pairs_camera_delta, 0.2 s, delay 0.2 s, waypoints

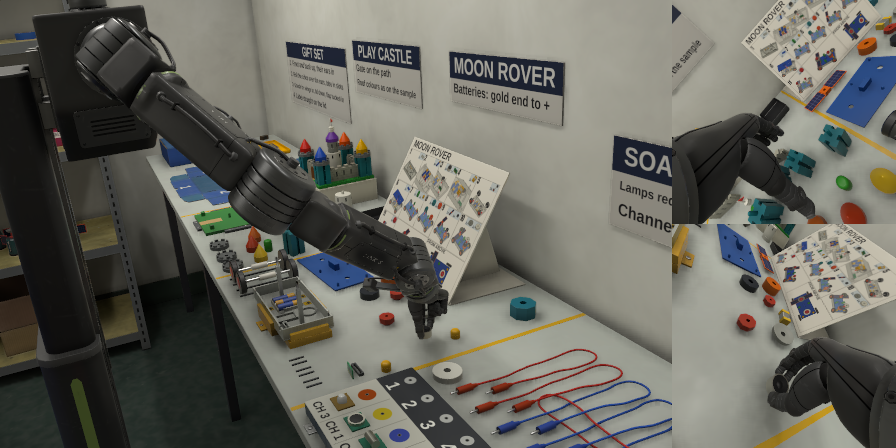R 164 196 1191, 10 93 34, 35 -36 87, 21, tips 13 23 104, 20 57 105, 5 57 105, -8 33 49, -18 33 44. L -183 -88 1688, 9 93 34, -97 15 -16, 81, tips 13 10 103, 18 -89 104, 3 -90 105, -11 -90 102, -24 -88 86. Base. Camera 1451, -9 -93 -35

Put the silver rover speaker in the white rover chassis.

R: position x=-43 y=-39 z=+10 rotation rx=-0.4 ry=-7.3 rz=-2.2 grip=-15 thumb thumb_x=+0 thumb_y=+11 thumb_z=-3 index index_x=-1 index_y=-6 index_z=-1 middle middle_x=+0 middle_y=-6 middle_z=-2 ring ring_x=+0 ring_y=+0 ring_z=+0 little little_x=+0 little_y=+1 little_z=-1 | L: position x=+0 y=+0 z=+0 | base forward=+0 left=+0 turn_left=+0.0
